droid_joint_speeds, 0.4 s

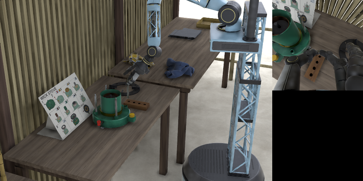R joints 12 65 24 121 15 -44 57, 704 117 195, 61 10 -78, 17 -99 1, 7, tips 0 -16 175, 30 100 174, 0 14 178, -30 96 176. Torso joints 811. Base. Camera 247 2767 1420, 14 -89 -43, -99 -15 0

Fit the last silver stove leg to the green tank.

[-0.33, -0.10, 0.04, -0.09, 0.25, 0.14, -0.17, 1.00, 0.000, 0.000, 0.000, 0.000, -0.004, 0.002, 0.000, 0.000, 0.000, 0.000, -0.002, 0.001, 0.000, 0.000, 0.000, 0.000]
